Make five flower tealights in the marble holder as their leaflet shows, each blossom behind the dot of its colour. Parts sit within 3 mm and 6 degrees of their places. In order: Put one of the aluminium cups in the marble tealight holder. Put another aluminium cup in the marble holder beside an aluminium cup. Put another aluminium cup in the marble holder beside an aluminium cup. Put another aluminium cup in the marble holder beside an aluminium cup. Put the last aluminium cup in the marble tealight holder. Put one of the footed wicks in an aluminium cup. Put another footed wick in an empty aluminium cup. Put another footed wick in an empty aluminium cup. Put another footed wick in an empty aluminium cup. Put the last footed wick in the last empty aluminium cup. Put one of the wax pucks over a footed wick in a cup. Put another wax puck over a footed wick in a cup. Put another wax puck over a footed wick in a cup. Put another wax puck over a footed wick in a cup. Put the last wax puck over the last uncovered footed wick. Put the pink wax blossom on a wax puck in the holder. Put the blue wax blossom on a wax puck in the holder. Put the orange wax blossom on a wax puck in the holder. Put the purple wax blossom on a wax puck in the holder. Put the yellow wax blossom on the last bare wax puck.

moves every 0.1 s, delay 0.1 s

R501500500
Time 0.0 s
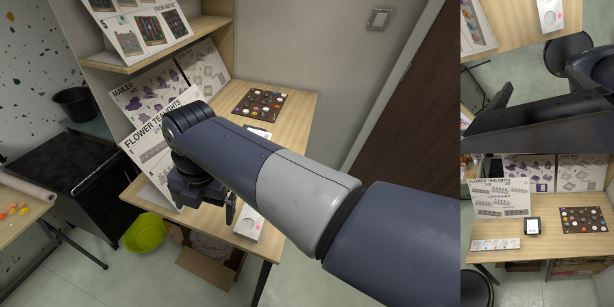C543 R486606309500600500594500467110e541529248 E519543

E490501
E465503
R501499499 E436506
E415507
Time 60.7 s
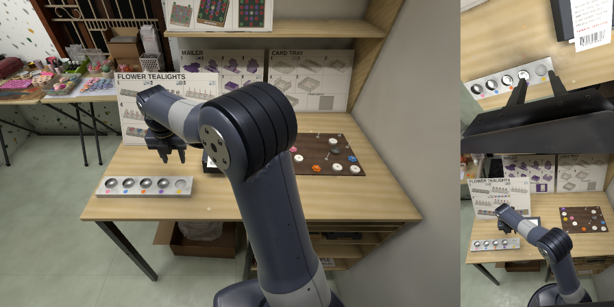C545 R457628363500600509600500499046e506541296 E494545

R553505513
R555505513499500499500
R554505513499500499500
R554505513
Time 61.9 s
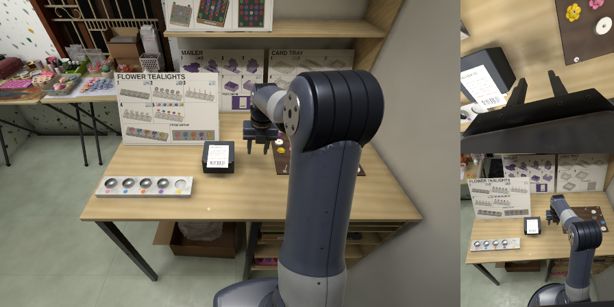C545 R527635382500600505600500497046e532539303 E494545

R553505513
R553505513499501499500
R553505513
R553505512
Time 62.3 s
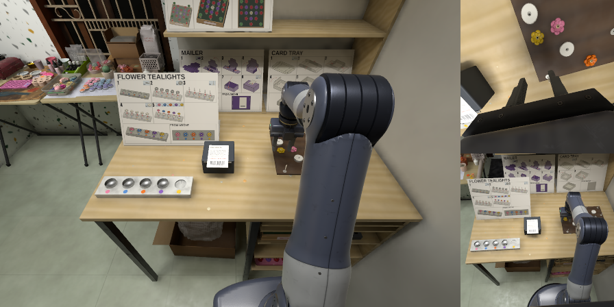C545 R550638388500600503600500496046e541543309 E494545

R554505512500501500500
R552505513499501500500
R553506513
R553506513
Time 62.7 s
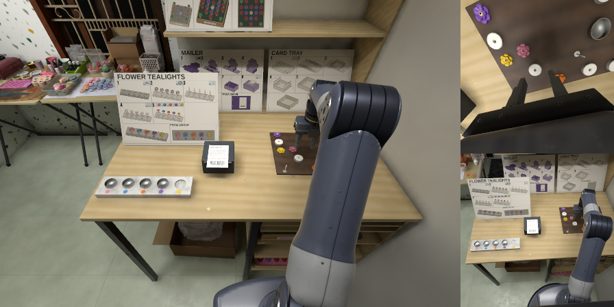C545 R574640394499600502600501496046e551549316 E494545

R554505513499501499500
R552505513
R550506512
R546507510500500500500
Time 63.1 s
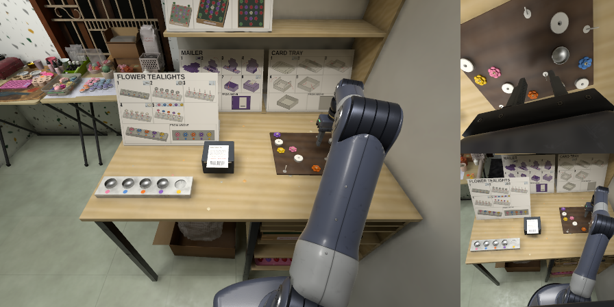C545 R597643400500600500600500495046e563561324 E494545

R533507507
R519507504
R508504502
hold
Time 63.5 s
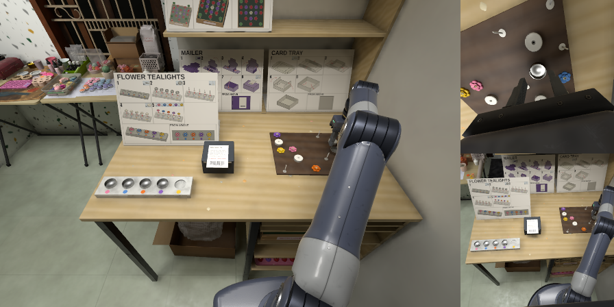C545 R609646403499600500600501495046e572572329 E494545

hold
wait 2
R499499499
R498499499
hold
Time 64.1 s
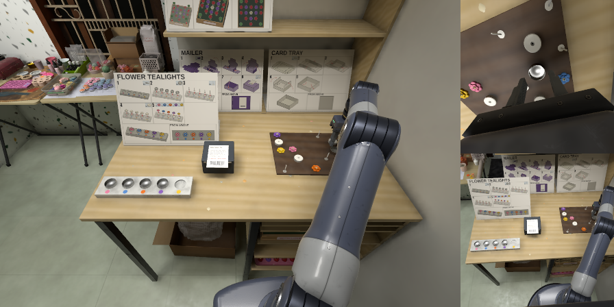C545 R609646403500600500600500495046e572573329 E494545

hold
hold
R499505499
R499510499
